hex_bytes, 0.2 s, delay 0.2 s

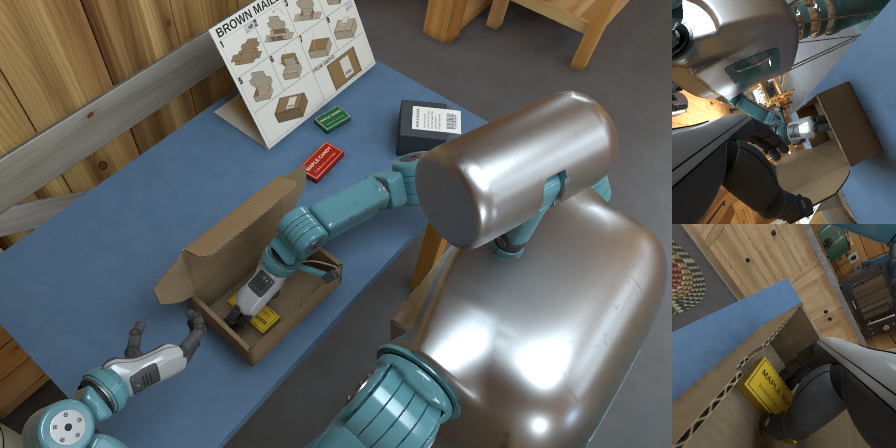R -129 981 475, -19 97 17, -67 0 -74, 41, tips 15 17 124, 21 73 125, 4 73 125. L -240 809 364, -13 42 90, -99 0 -15, 62, tips 15 -8 125, 21 -85 125, 4 -85 125. Base. Camera 1823, 3 82 57, 100 -3 0

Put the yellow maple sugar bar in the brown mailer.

803800812800800800B897F578E81780584B81780082180C8008008008008008005AA800800800800800800800800800800800800
